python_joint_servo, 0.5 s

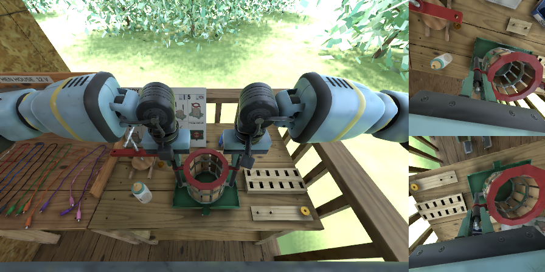R joints 121 32 -92 114 -90 88 -98, 444 -103 203, 0 0 -100, 0 100 0, 17. L joints 121 30 -92 113 -90 88 -98, 445 92 204, 0 -1 -100, 0 -100 1, 16. Torso joints 363. Base. Head 0 48. Camera 208 0 587, 67 0 -75, 0 -100 0
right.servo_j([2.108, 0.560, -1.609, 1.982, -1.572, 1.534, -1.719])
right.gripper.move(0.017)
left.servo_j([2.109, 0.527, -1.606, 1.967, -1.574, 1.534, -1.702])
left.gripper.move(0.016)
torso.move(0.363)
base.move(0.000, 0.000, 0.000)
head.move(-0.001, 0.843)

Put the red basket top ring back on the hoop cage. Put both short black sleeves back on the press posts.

right.servo_j([2.096, 0.559, -1.616, 1.979, -1.585, 1.526, -1.721])
right.gripper.move(0.032)
left.servo_j([2.099, 0.527, -1.612, 1.966, -1.586, 1.528, -1.703])
left.gripper.move(0.031)
